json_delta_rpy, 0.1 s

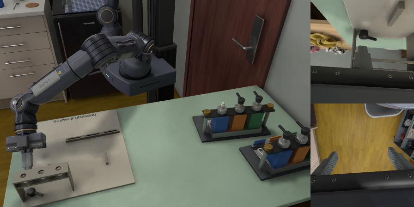R 252 -279 303, 0 0 -100, 0 100 0, 110. L 616 539 72, 22 76 -61, -96 28 0, 0. Base. Camera 510 1196 775, -37 -69 -62, -88 47 1

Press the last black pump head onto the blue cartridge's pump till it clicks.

{}
